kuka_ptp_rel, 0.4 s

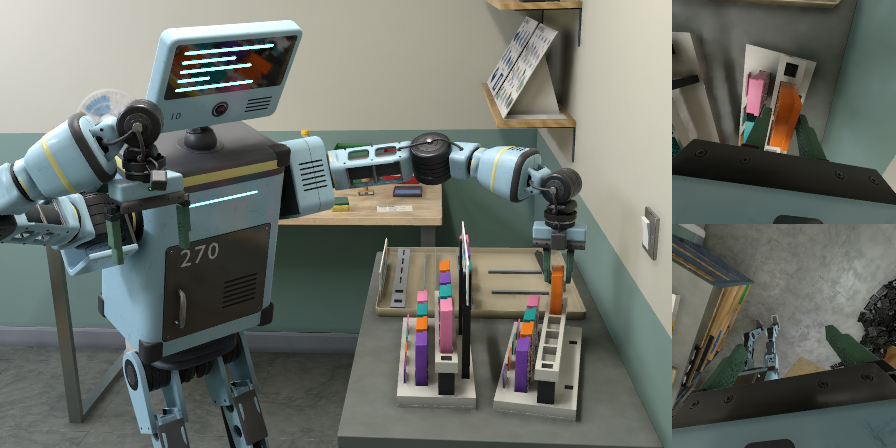R joints 134 56 -84 106 116 -115 56, 380 -299 410, 0 -1 -100, 0 -100 1, 110. L joints -61 130 53 42 -65 81 -70, 547 591 176, 0 1 -100, 84 55 1, 34. Torso joints 491. Base. Camera 1597 -899 833, -74 61 -28, 64 77 -3

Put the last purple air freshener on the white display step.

L: PTP_REL {A1 0.48, A2 0.14, A3 -0.11, A4 -0.19, A5 -0.03, A6 0.52, A7 -0.04}
L: GRIP(38.4)
